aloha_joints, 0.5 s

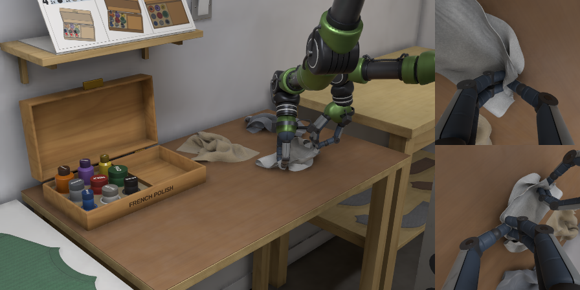R joints -14 -4 84 -7 -87 -48, 428 -93 862, 21 45 -87, 41 77 50, 0, tips 0 -4 141, 12 4 143, -12 6 144. L joints -28 19 49 -9 -105 -13, 440 47 835, 3 -2 -100, -74 67 -4, 0, tips 0 7 141, 12 -10 144, -12 -10 144. Torso joints 826. Base. Camera -589 1169 1527, 71 -59 -39, -64 -77 1
[-0.490, 0.326, 0.859, -0.155, -1.827, -0.229, 0.00, 0.000, 0.007, 0.141, 0.012, -0.010, 0.144, -0.012, -0.010, 0.144, -0.245, -0.078, 1.465, -0.119, -1.520, -0.836, 0.00, 0.000, -0.004, 0.141, 0.012, 0.004, 0.143, -0.012, 0.006, 0.144, 0.826, 0.000, 0.000, 0.000]

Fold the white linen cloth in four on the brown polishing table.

[-0.488, 0.142, 1.282, -0.173, -1.938, -0.334, 0.00, 0.000, -0.012, 0.130, 0.012, 0.007, 0.136, -0.012, 0.008, 0.136, -0.196, -0.119, 1.589, -0.102, -1.579, -0.865, 0.00, 0.000, 0.015, 0.129, 0.012, -0.010, 0.136, -0.012, -0.011, 0.135, 0.826, 0.000, 0.000, 0.000]
